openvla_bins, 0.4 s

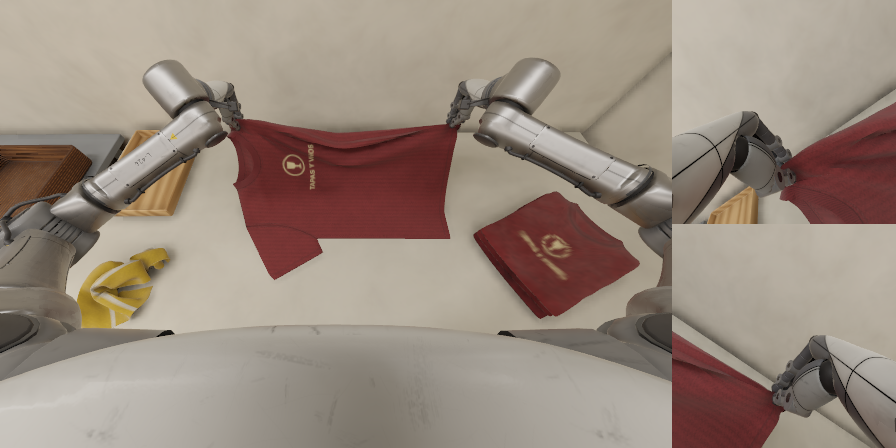R 321 -285 657, 0 30 95, 0 -95 30, 0, tips 17 40 135, 25 53 135, 8 52 136, -11 51 132. L -272 -282 660, 0 30 95, 0 95 -30, 0, tips 16 -37 134, 25 -53 135, 7 -53 137, -11 -51 132. Base. Head 0 60. Camera 675, 0 -49 -87

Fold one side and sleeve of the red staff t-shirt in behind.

128 118 118 132 128 128 0 128 128 128 128 128 128 128 128 128 128 128 128 127 118 118 134 128 128 0 128 128 128 128 128 128 128 128 128 128 128 128 128 128 128 128 128
